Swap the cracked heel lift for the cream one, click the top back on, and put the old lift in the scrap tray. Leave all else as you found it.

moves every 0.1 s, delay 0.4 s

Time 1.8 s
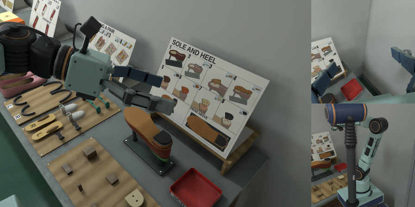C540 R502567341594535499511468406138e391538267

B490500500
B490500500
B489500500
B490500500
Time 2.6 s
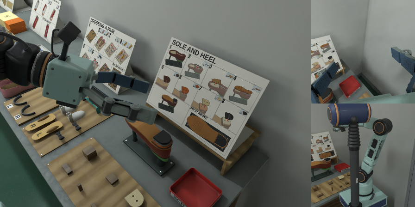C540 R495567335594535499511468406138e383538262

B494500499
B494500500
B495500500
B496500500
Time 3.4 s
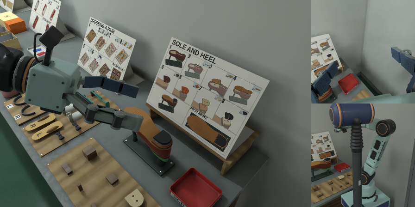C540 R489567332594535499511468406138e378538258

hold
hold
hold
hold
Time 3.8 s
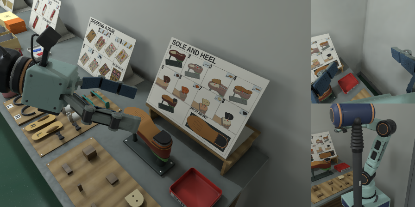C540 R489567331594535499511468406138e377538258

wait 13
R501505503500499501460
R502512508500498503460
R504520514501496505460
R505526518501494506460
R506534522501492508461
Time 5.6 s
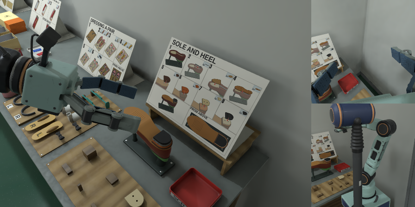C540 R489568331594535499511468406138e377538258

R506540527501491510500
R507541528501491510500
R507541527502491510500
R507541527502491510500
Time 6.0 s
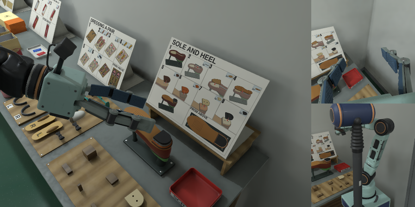C540 R491577338590542506520470407092e379537260

R507541528502491510500
R507542529502490510500
R506541528501490510500
R506539526501491510500
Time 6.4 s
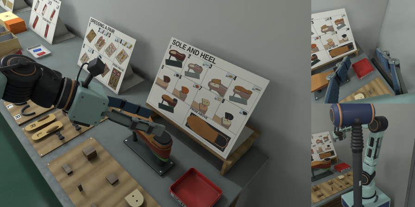C540 R494595350581555518536476410075e385535269

R506537525502492509500
R505527519502493507500
R503516511501496504500
R502510506501497502500
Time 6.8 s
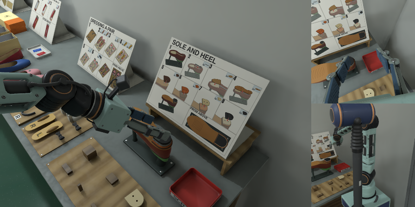C540 R497611361571565528550483415075e391533282

R501510507501497502500
R502510507500498503500
R502510507500498503500
R501511507500498503500
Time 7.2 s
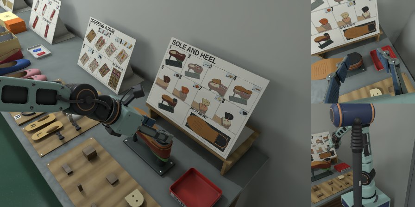C540 R499624370560571536559491420075e397534294

R501512507501497503500
R502513509501497503500
R503515511501496503500
R503517512501496504500
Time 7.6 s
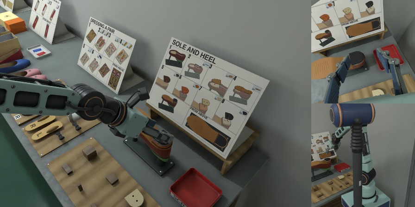C540 R500629373556573538562493422075e400535298

R502515510501497504500
R501511508501497503500
R500507506
hold
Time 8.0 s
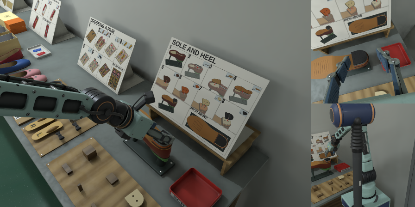C540 R501635377551576541566497425075e408537298

hold
hold
R502504503
R504509508e512505504
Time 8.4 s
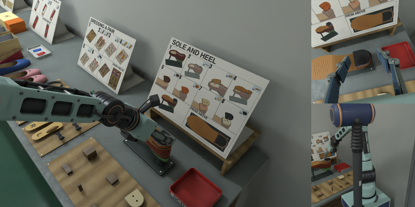C540 R502639380547577543568500427075e416539298

R505514510
R505516507
R502514505500499500500
R501510502
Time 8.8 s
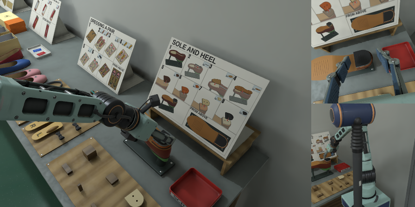C540 R502640381547577544568500427075e416539298

R500506500
hold
hold
hold
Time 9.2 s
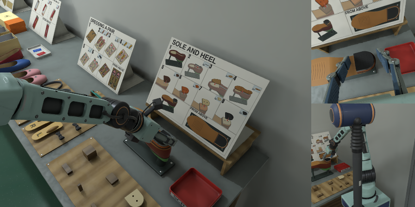C540 R504646384546577544569500427075e422541301

R500500499500500500470
hold
hold
hold
hold
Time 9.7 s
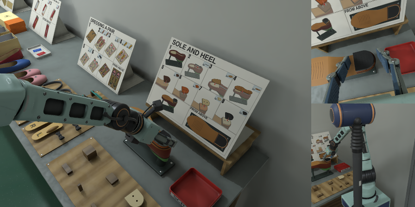C540 R504647384546577544569500427075e422542302

hold
hold
hold
R500495501e502500494
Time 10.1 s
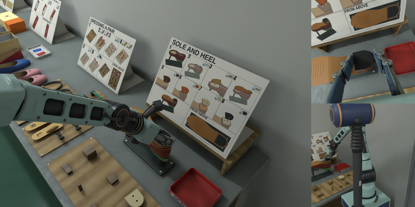C540 R504647384546577544569500427054e422542302

R500489500
R500483499
R497481496e496495487
R489490489e492494483
R482495478e484492479
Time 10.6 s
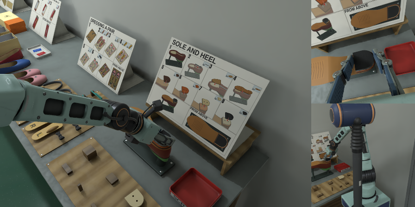C540 R504647384546577544569500427054e423542301

R476499472500500501500e479491478
R474504470500500501500e477491480
R477517473
R482528479
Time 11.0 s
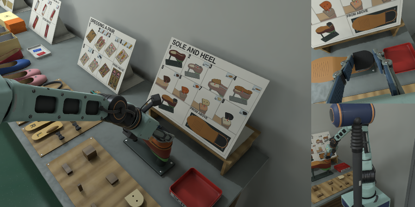C540 R503641382547577544569500427054e420540295

R490529490
R497523498
R500521501
R501520500
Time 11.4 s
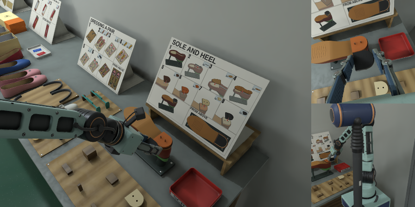C540 R492643369547577544569500427054e411536288

R501522500
R502531501
R503539502e513515543
R504543501e515520546
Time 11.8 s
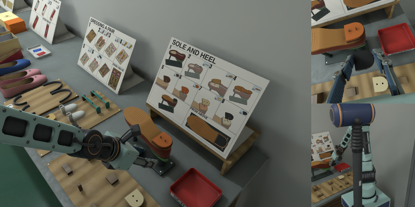C540 R489653367546577544569501427054e412537295

R503540501e514522544
R503534501
R502526501
R500517500
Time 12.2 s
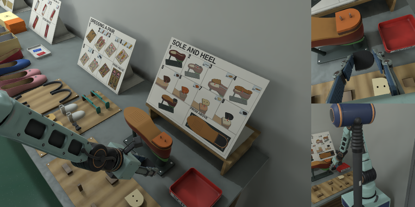C540 R490668368546577544569501427054e417542309

R499509500
R499505500
hold
hold
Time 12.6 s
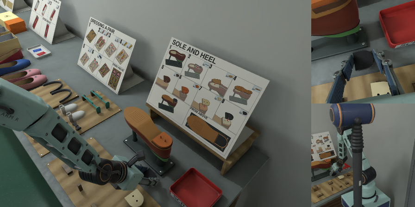C540 R491683368546577544569501427054e423550325

hold
R500500500500500500521
hold
hold
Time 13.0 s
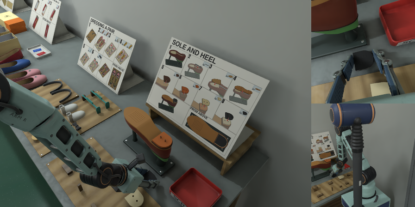C540 R491686368546577544569501427054e424552327

hold
hold
hold
hold
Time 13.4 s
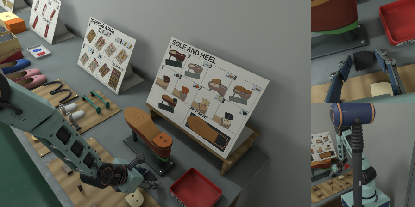C540 R491686368546577544569501427072e424552327

hold
R500493499
R499484498
R496474495499501500500
R493469490499501501500
R486474476498503503500
R480486463497505504500
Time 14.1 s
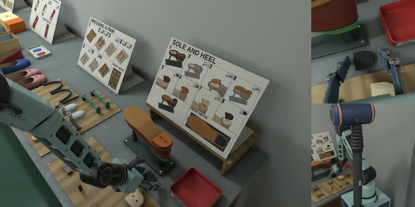C540 R491685368546577544569500427075e424551326

R478497461497504504500
R480504466497503503500
R486506475498502502500
R491505485
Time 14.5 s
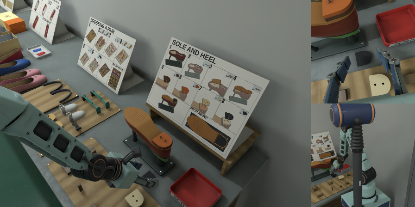C540 R488673362546579541567500426075e416543314

R496503492
hold
hold
hold
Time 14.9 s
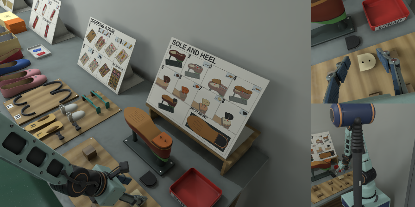C540 R479673348544582537563500423075e410539306

R502505502
R504509504
R505513505
R505514504500499500500
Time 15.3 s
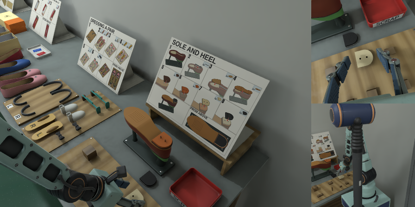C540 R478674346544582536563500422075e410539306

R503513502
R501510501
hold
R500501500
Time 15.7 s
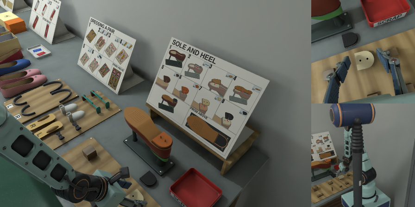C540 R480678348544582536563500423075e414541310

hold
hold
R500500500500500500470
hold
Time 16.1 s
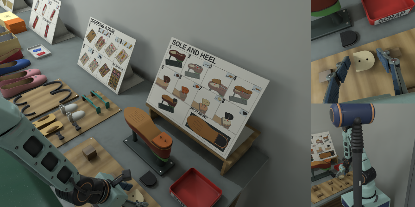C540 R480682348544582536564500423075e417543315

hold
hold
hold
hold
hold
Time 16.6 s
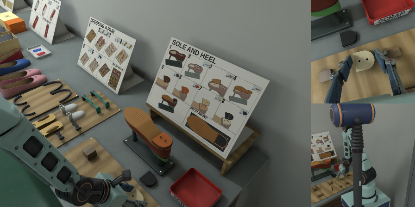C540 R480682348544582537564500423064e417543315

hold
R500494500
R501486502
R502476507
R504470511500499500500
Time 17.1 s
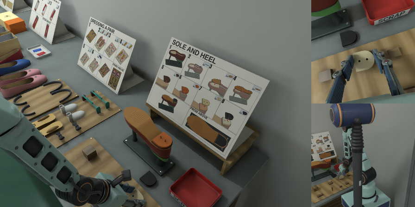C540 R480682348544582537564500423054e417543315

R504475510
R504485507500499500500
R503491506
R502491505
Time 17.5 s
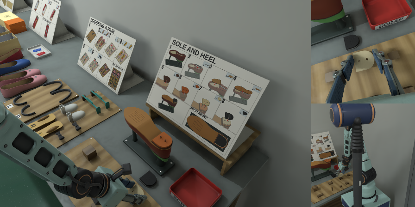C540 R481674350544582537564500423054e413540310

R502490505
R502490505500499500500
R502491505
R502491505
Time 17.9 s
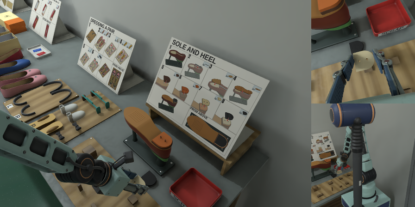C540 R482668353543582537565500424054e410538302

R502491506e506500482
R502490506500499500500e510501478
R503488506e510500477
R503487507501499500500e508500480
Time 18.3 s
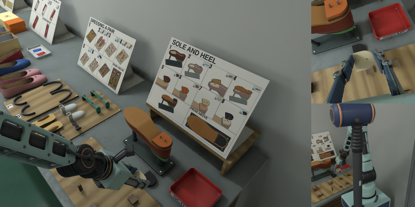C540 R483663355543582537565500424054e409537298

R502488507
R502488506
R502489506500499500500
R502490506
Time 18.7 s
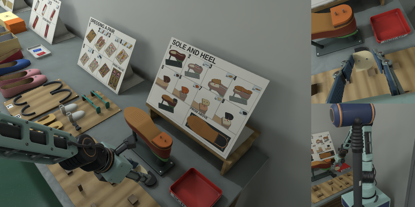C540 R484658358543582537566499425054e412537290

R503488507501499500500
R507481514
R513471523500498500500
R518475528
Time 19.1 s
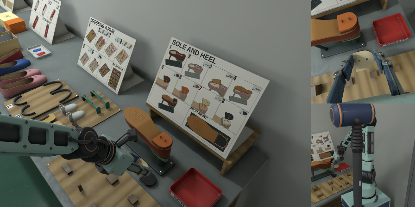C540 R485653360542582538567500425054e414537284

R521487528
R518498524
R512501515
R507501507
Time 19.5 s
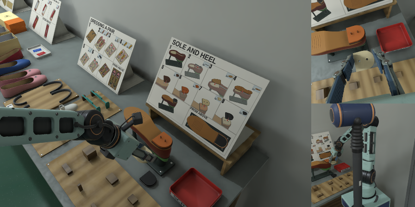C540 R489643368542582539568500427054e417538281

hold
hold
hold
R504500505
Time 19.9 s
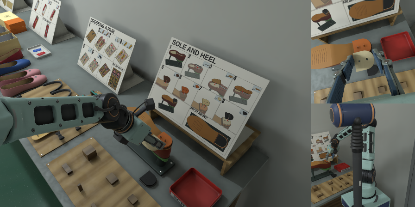C540 R496642376541582539568500427054e427542283

R509500509
R513501512
R515501515500499500500
R513501513
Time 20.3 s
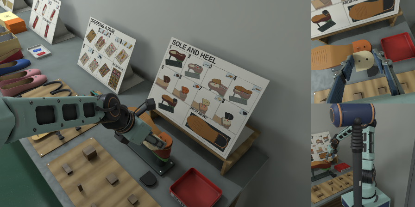C540 R497642377542582539568500427054e428542284

R510502509
R505502505
R502503502
R501505500
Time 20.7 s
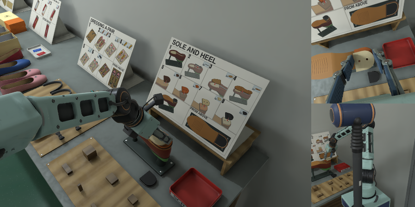C540 R502643382541583539569500427054e434546286

R500506500
R500506500
R500506500
R500505500
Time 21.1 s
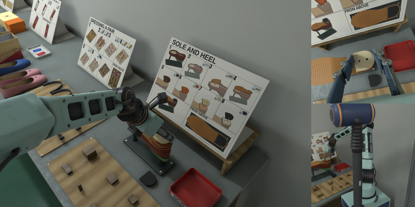C540 R504644384541582539569500428054e438548288

R500504500
hold
R500502500
hold
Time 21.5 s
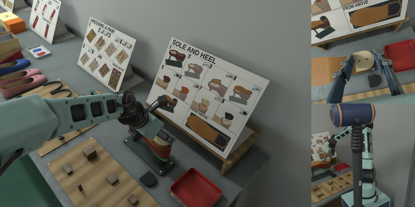C540 R505647384541582539569500428054e438548288

hold
R500501500500500500521
R500500500
hold
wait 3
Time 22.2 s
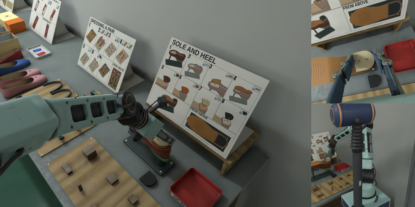C540 R505647384541582539569500427054e438548289

R500494500
R498488498
R491486492501500499500
R483487484502500498500
